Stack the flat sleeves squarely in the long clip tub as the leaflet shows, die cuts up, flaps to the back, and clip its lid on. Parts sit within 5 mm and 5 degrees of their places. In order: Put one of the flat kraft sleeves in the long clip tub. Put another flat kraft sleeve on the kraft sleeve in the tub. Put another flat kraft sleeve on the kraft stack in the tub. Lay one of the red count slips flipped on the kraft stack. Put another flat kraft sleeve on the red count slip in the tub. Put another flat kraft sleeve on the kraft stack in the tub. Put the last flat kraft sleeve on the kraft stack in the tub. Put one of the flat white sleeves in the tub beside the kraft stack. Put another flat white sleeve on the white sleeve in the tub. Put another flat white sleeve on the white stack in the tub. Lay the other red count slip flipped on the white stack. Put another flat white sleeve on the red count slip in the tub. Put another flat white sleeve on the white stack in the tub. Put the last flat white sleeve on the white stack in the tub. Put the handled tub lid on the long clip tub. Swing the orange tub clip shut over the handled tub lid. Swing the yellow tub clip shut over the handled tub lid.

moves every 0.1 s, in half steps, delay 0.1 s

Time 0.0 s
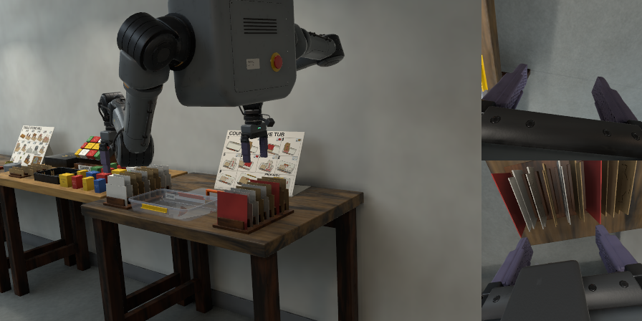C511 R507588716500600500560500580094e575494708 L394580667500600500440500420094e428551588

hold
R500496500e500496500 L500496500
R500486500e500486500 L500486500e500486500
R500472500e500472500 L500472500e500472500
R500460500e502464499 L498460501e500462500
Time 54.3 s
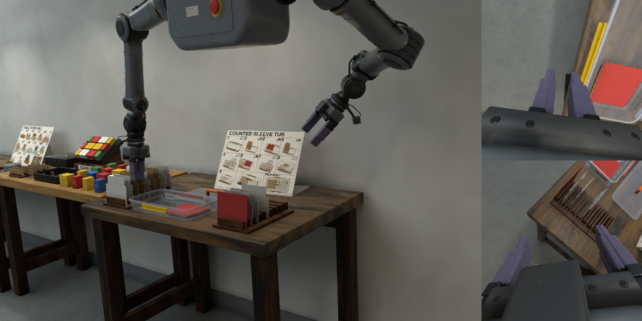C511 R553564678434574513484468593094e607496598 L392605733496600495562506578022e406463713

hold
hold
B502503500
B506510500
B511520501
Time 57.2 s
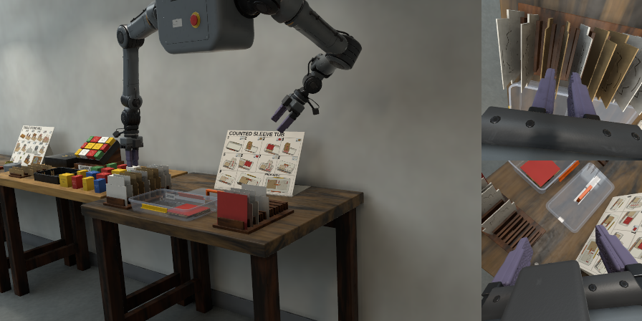C511 R529564765434574513482468593094e584496685 L367609818496600495561507579022e384466799

L499540498
L498520501
hold
hold
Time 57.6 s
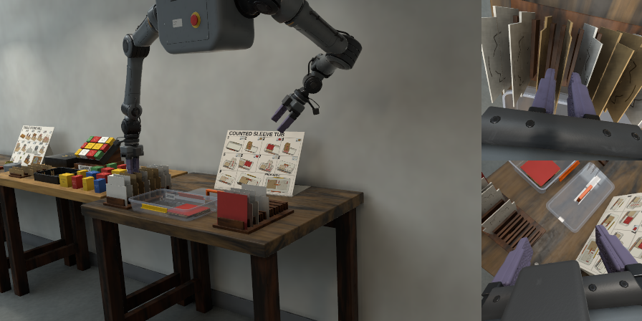C511 R530564765434574513482468593094e584496685 L367617817496600495561506579022e389476799

L500498500502500499478
hold
L500500500
hold
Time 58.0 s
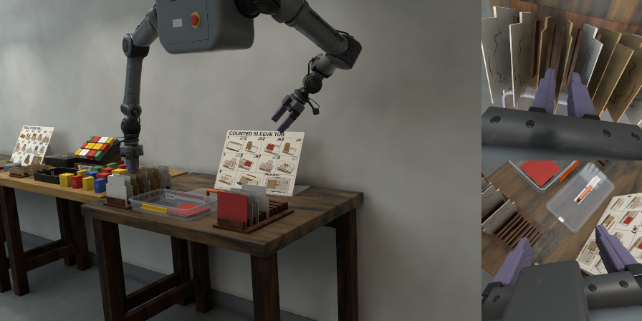C511 R530564765434574513482468593094e584496685 L367617817497600496561506579022e389476799

hold
hold
hold
hold
L501478502
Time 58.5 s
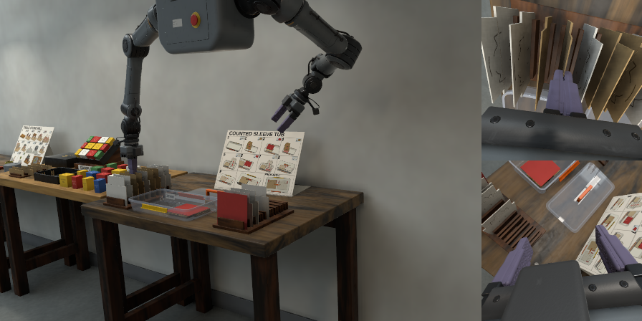C511 R530564765434574513482468593094e584496685 L367617817496600495561506579000e389476799

L503448503500500500500
L514410497500496500500
L532384482502488499500
L553380459507468495500
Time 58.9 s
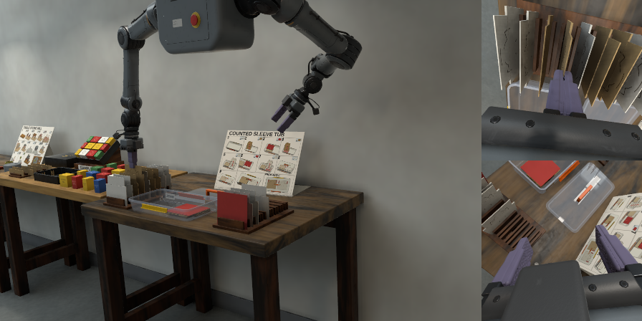C511 R530564765434574513483468593094e584496685 L369606817496600496560506580000e383464798

L572394440510446492500e438392429
L581428425512424487500
L583464418513410483500
L581482415511404479500
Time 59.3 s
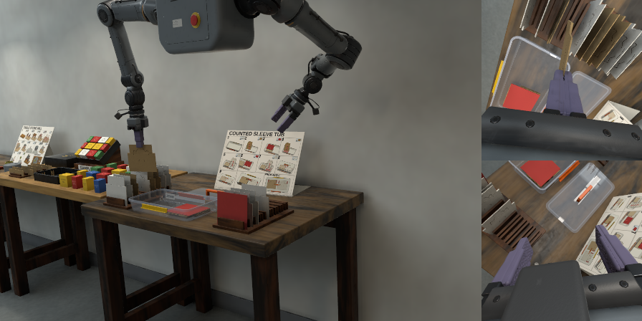C511 R529564765434574513483468593094e584496685 L383583805502600503525496597000e370441785

L582486416510404475500
L580488417507406472500e510508516
L580488417505408468500e531526548
L580490417502408465500e542558561
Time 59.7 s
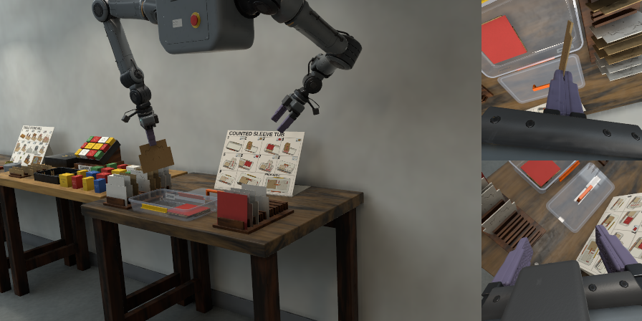C511 R530564765434574512482468593094e584496685 L401580787513598517453491588000e369439783

L580494417499408462500e542598557
L583500418497410458500
L579508420497414456500
L567518433496424459500
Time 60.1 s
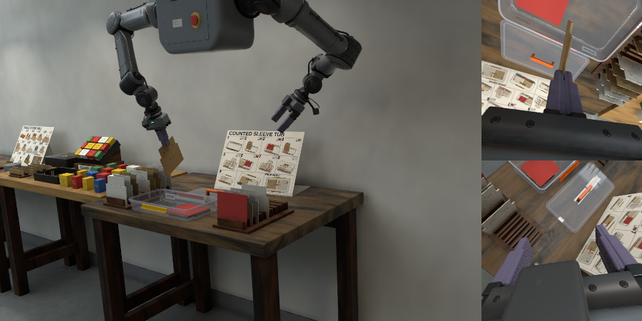C511 R530564765434574513482468593094e584496685 L419578768524593529408512536000e378459794

L556530443494434462500
L547546453492434460500e514620435
L531572463489428453500e487590413
L512592474488428451500e479572401
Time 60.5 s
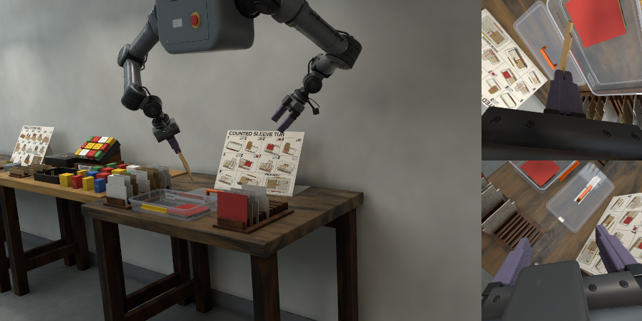C511 R530564765434574512482468593094e584496685 L432585755532586539411542482000e384491787

L500600483489438453500e484560404
L494588489494454460500e489546412
L493560494497474475500e493530434
L495534498500490489500e494514462
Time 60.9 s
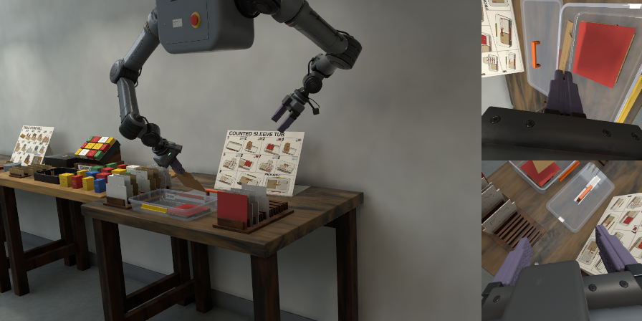C511 R530564765434574512482468593094e584496685 L432605751540576550448564444000e381505765

L498514501
hold
hold
L501520502500500500500e500506487
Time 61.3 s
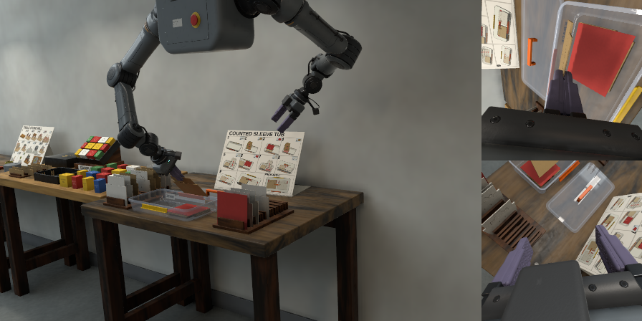C511 R530564765434574513482468593094e584496685 L432610750542574552454567442000e380507760

L499540503e501512474
L499546498
L500544500
L500534500
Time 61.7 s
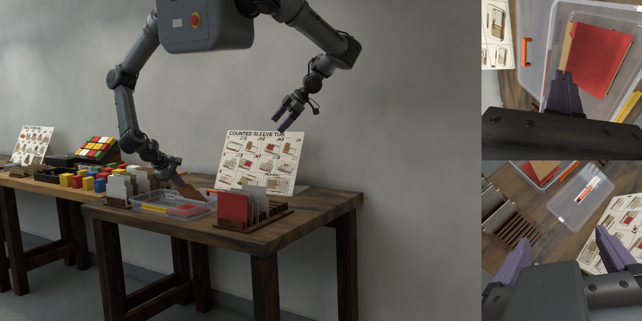C511 R530564765434574513482468593094e584496685 L432616751542574553454567442000e381509756

L498522501500500500526
L498510501
hold
hold
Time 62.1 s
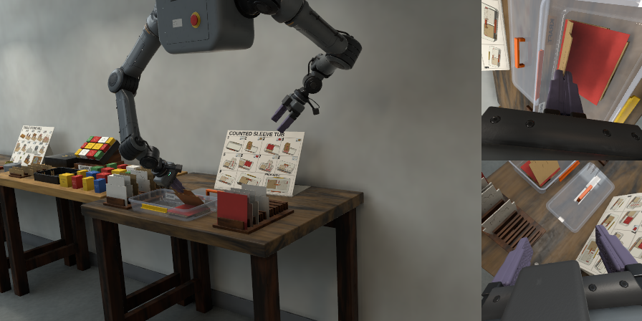C511 R530564765434574513482468593094e584496685 L431622751542574553454567442000e383512753

L500500500
hold
hold
hold
L491522486
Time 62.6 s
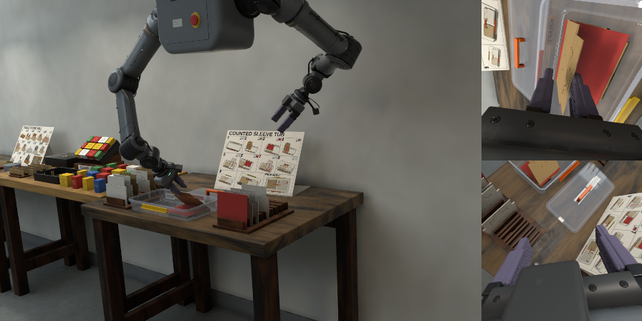C511 R530564765434574513482468593094e584496685 L431622751542574553454567442026e383512753

L480542473498500501500
L479548472493500505500
L484544480487500511500
L490542491478498516500
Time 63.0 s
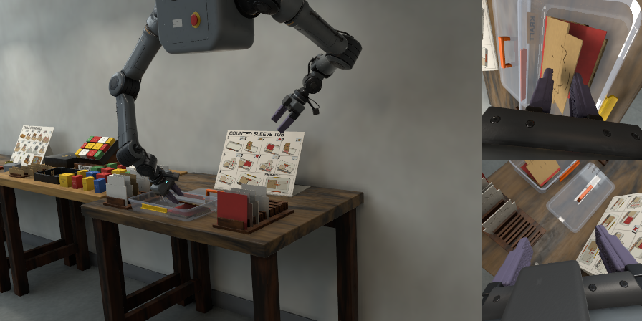C511 R530564765434574512482468593094e584496685 L428630746540577550452564440026e385515748

L496540495470500522500
L497534499467500525500e503482565
L497522499469500526500e499480554
L495494493480500516500e483474528
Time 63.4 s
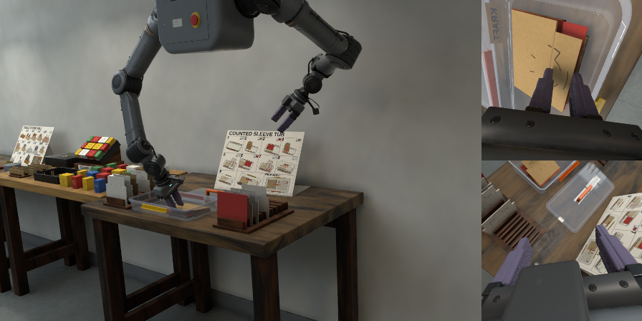C511 R530564765434574513483468593094e584496685 L427639745526591532444541428026e386513756

L490466489492504507496e475470518
L481456501496514508500
L478458521498528511500
L463462545502552518506
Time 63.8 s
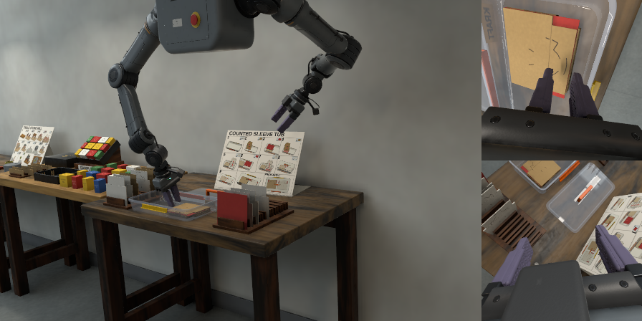C511 R530564765434574513483468593094e584496685 L424632745520595524435531431026e381507763

L447464558505574524500
L436464568505586526500
L433464572505592526500
L435464571504592522500
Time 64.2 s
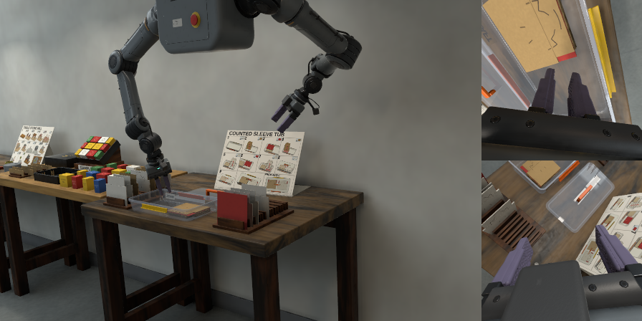C511 R530564765434574513483468593094e584496685 L412624758515597518404518479022e379493777

L435464571501592521500
L433466574501594521500
L433466572501594519500
L433464572497594516500
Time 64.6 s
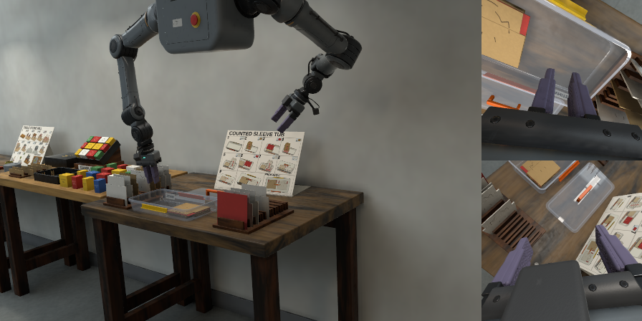C511 R530564765434574513483468593094e584496685 L397616774509599512413502549022e378477789

L433464572497594514500
L433470572497596514500
L434478569496596512500
L435488571493594511500
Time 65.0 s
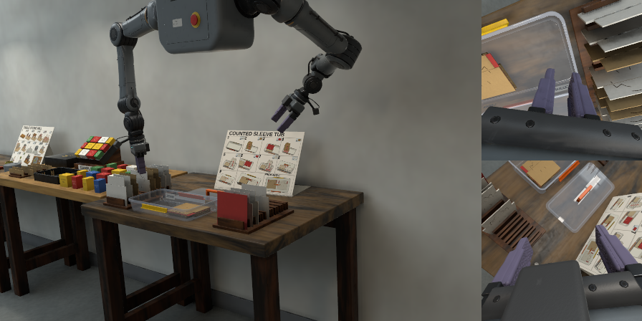C511 R530564765434574513483468593094e584496685 L382609790504600504468497595022e378464794

L435496573493594509500
L438500570491592505500
L440500563491586505500
L455500546492564503500
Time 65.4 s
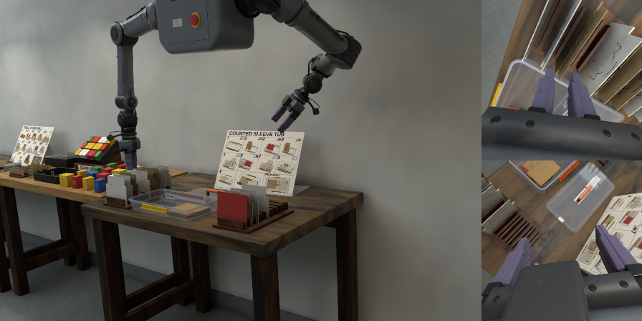C511 R530564765434574513483468593094e584496685 L368607805499600497537503593022e379463795

L473500531494540502500
L488500515498520501500
L497500503
hold
